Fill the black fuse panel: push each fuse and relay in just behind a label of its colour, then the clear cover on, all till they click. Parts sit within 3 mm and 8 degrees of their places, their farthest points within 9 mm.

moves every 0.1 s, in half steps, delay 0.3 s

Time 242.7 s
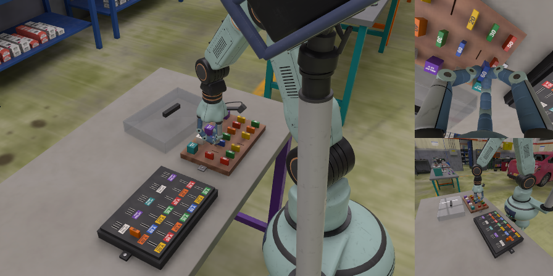C539 R495701506500600501449500414003t500488645i506507643m497507643e533576459

R444500402
R442500403
R442500403
R441502402
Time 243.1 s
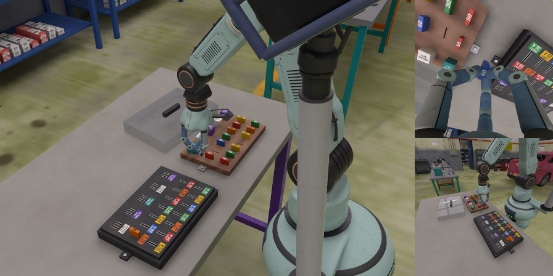C539 R484698486500600501449501414003t500488645i506507643m497507643e533574450

R441502402
R442500403
R442502403500500500500
R443502401
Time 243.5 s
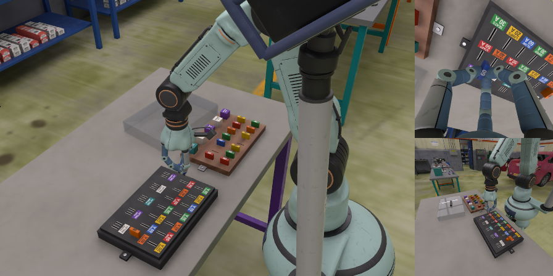C539 R471698464500600501449501414003t500488645i506507643m497507643e530574445

R441506402
R445512407
R454524422
R465532441
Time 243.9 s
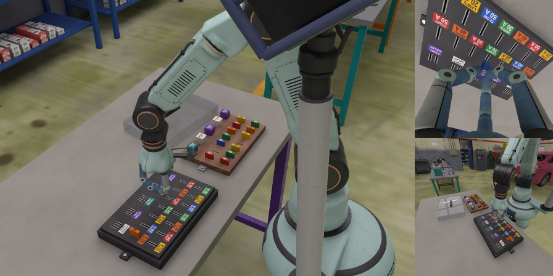C539 R459699443500600501449501414003t500488645i506507643m497507643e522577440

R479532468
R493524490
R499514498
R500506500498500501500
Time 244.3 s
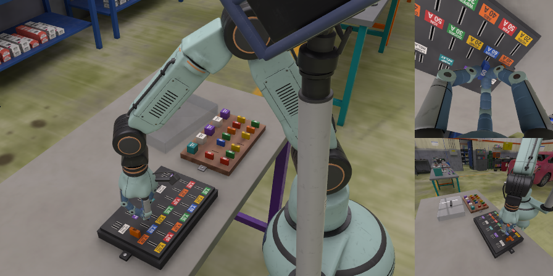C539 R451705430501600501449501414003t500488645i506507643m497507643e513581436

hold
hold
R500502503495502494500
R496504505489502488500
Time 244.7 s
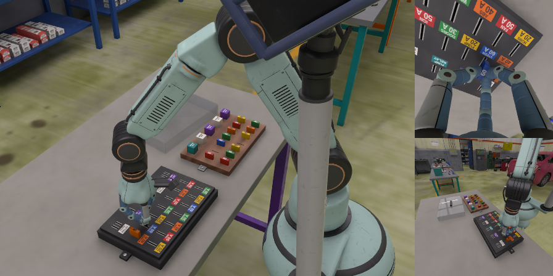C539 R451706430500600500449500414003t500488645i506507643m497507643e512582436

R494504505488502487500
R495504504491504487500
R498508501494502492500
R500514500
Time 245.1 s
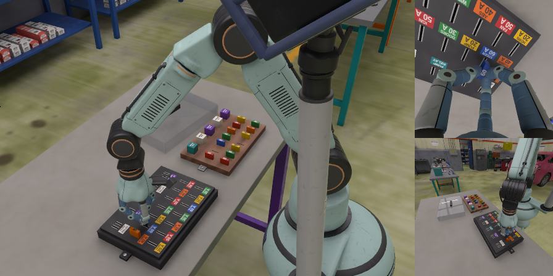C539 R450707430507600494448498415003t500488645i506507643m497507643e509584437

R500518500
R500520500
R500524500
R500526500i465476459
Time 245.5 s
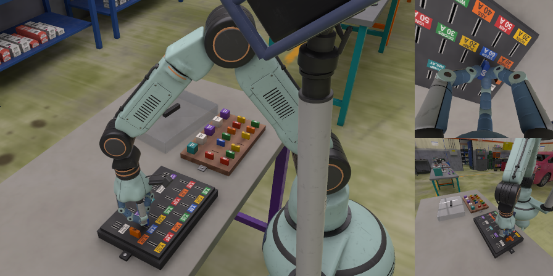C539 R450709430510599491447498415003t500488644i506507643m497507643e506586438

hold
R500518500
hold
Rm533475459
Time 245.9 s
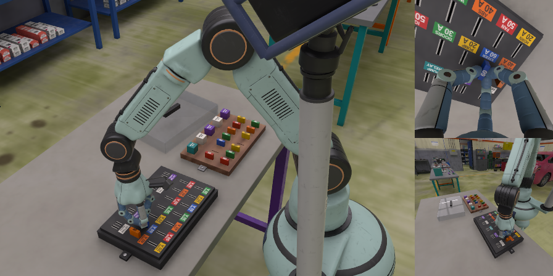C539 R450711430510599491447498415003t500489644i506507643m497507642e504587438

R499516498t500527481i471480471m528480471
R499508498t500510495i488492493m511492493
R500500500t500499500i501500500m499500500
R500500500t500497500i502502500m498502500
R500498500t500497500i503502500m498502500
R500486500t500498499
R501474502
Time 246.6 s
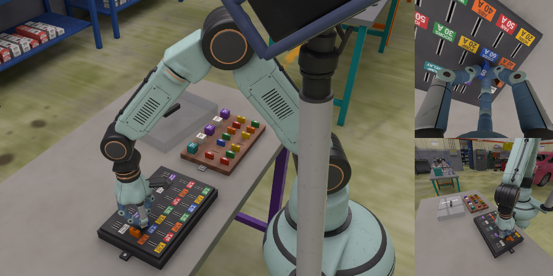C539 R450711430510599491447498415007t500486645i507508644m495508644e505587438

R511464515t500499501i504501501m494501501
R524460530t500498502i505501502m492501502
R543470553t500497502i506501502m492500502
R557484572501500502500m494500502
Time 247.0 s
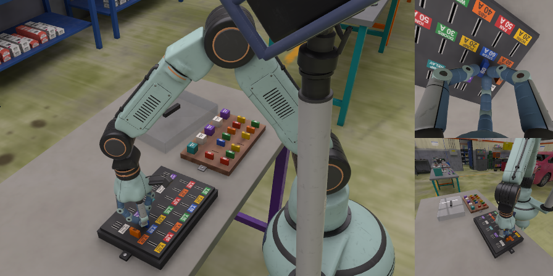C539 R451707431510599491447498415012t500484644i510509644m494509643e508584439

R566494581502500503500i503500501
R567498582504498502500
R567500582504498502500t500499500
R566500581504500502500m499500500
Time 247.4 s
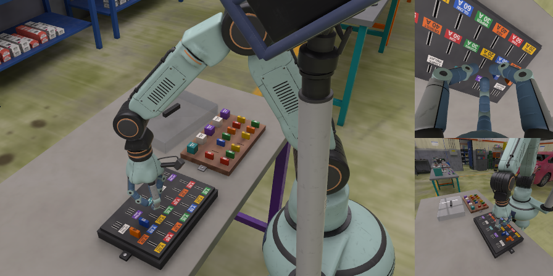C539 R461701444509599492447497415021t500481646i516510646m485510646e519578443

R565500583504500502500
R565500583504498502500
R564500582504498502500
R567500582504500502500
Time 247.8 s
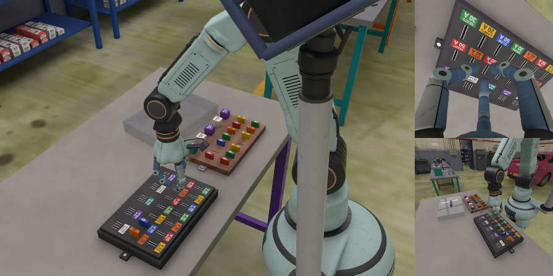C539 R475701462506600494448498415023t500480646i517510646m483510646e529575447

R565500583504500502500
R565500583504498502500
R565502583504498502500
R565502583504500502500
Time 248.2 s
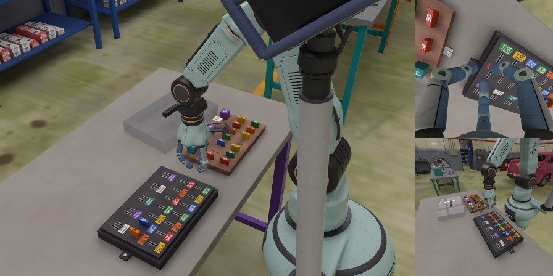C539 R490701480504600496448498415023t500480646i517510646m483510646e535573450

R565504583504500502500
R564510582504498502500
R556526573504498502500
R545542562
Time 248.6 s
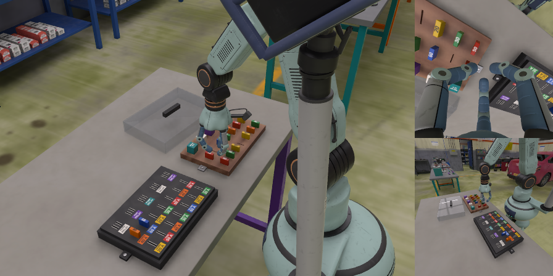C539 R504701499501600497449498414023t500480646i517510646m483510646e538574455

R527554537
R509558513
R501546502
R500528500
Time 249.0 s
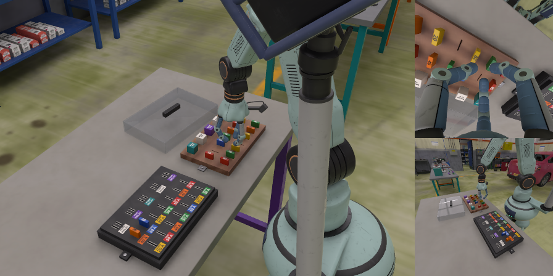C539 R516708513500600499449499414023t500480646i517510646m483510646e537578466

R500512500
hold
hold
Rt500504500i496498500m504498500
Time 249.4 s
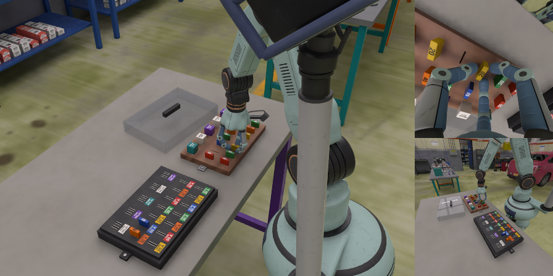C539 R516716514500600499450499414023t500480646i517510646m483510646e534581471

hold
Rt500504500i496497500
Rt500504500i496497500m504498500
Rt500505500i496497500m504498500
Rt500499500i500499500m504497500
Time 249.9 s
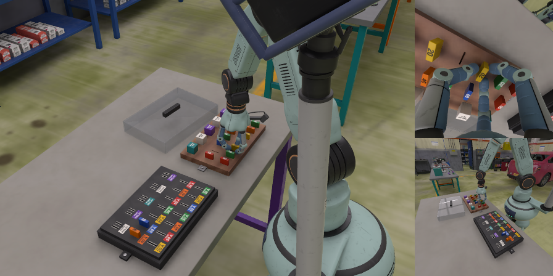C539 R516717514500600500450500414017t500483646i514508646m486508646e534581471

Rm504497500
Rm505496499
Rm505496500
Rm505496500
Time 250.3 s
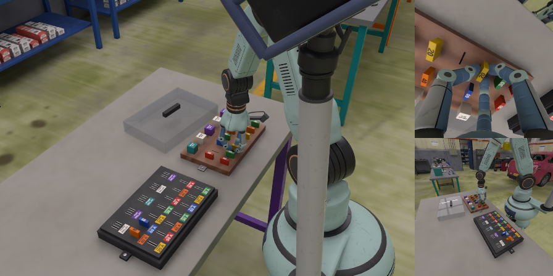C539 R516716514500600500450500414013t500484647i512507647m489507647e534580471

Rt500502499i498499499m502498498
Rt500517491i480489487m520488484
Rt500531480i465480468m534479464
Rt500538470i461477455m539475450
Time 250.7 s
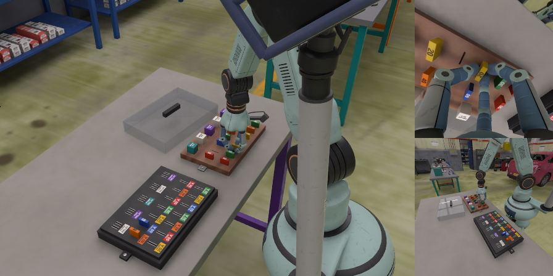C539 R516716514500600500450500414011t500482647i512506647m493505648e534580471

Rt500536472m538476452
hold
hold
R500488500
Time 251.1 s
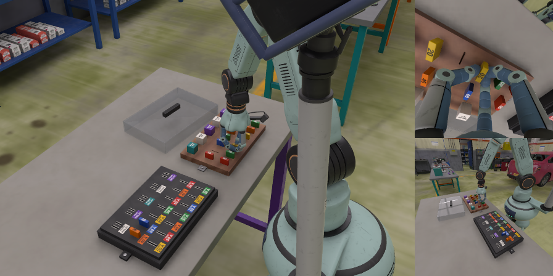C539 R516717514500600500449500414002t500487645i506505644m497505645e534581471

R499472498
R495448494
R488430484
R469436461
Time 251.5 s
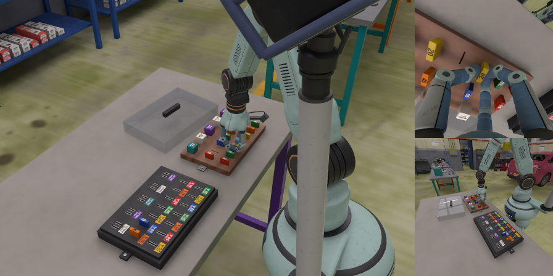C539 R516715514500600499449500414002t500487644i506505644m497505645e535579469

R451450439500500500500
R442472426
R438488421500500500500
R437498420
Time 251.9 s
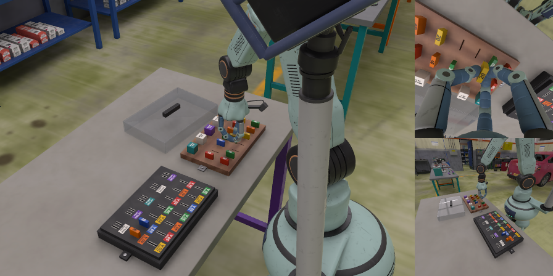C539 R511701508500600500449500414002t500487644i507505644m497505644e539573455

R434500419
R433500418
R436502418
R436502418
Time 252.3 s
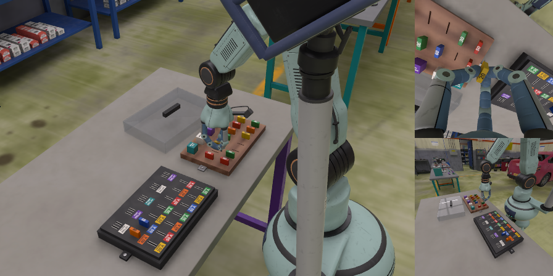C539 R497699490500600501449501414002t500487644i507505644m497505644e539572448

R434502419
R434500419
R434502419
R433502418500500500500
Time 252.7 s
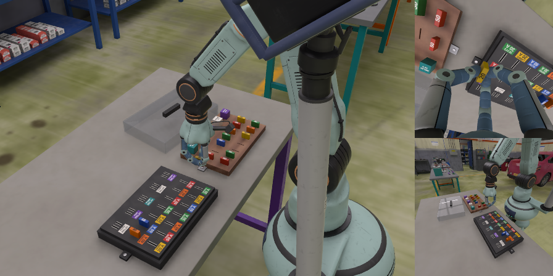C539 R483699472500600501449501414002t500487644i507505644m497505644e536572445

R433504418
R434508419
R440514425
R451524439
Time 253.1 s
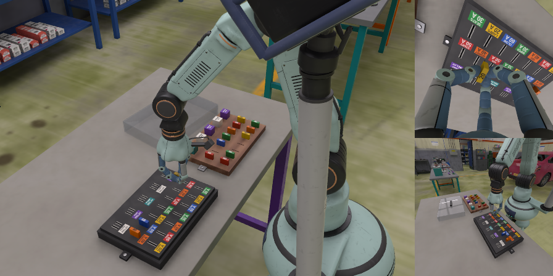C539 R469699454501600501449501414002t500487644i507505644m497505644e528575442

R465532459
R482530479
R494522492
R499512498
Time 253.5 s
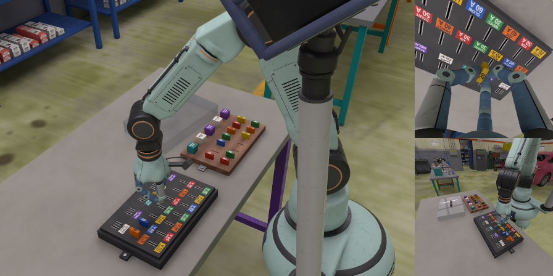C539 R457702440501600501449501414002t500487644i507505644m497505644e517579439

hold
hold
hold
R498508501497506500500
